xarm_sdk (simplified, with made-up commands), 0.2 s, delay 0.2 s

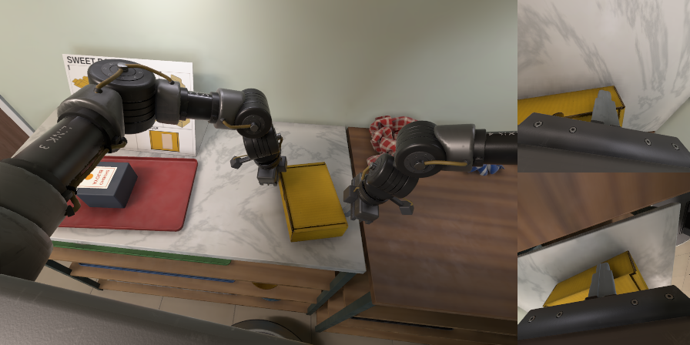R 492 -160 55, 10 17 -98, -100 2 -10, 0. L 570 49 54, 23 -17 -96, 97 4 23, 0. Base. Head 11 53. Camera 123 14 670, 59 11 -80, 19 -98 0
right.set_servo_cartesian([492.4, -160.0, 54.5, -174.3, 9.7, -90.1])
right.set_gripper_position(0)
left.set_servo_cartesian([570.0, 49.4, 54.0, 166.4, 10.1, 89.8])
left.set_gripper_position(0)
base.move(0.0, 0.0, 0.0)
head.move(10.9, 52.9)

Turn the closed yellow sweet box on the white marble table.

right.set_servo_cartesian([466.5, -144.8, 71.5, -177.5, 10.1, -90.2])
right.set_gripper_position(1)
left.set_servo_cartesian([603.7, 45.8, 71.3, 162.4, 10.1, 90.0])
base.move(0.2, 0.0, 0.0)
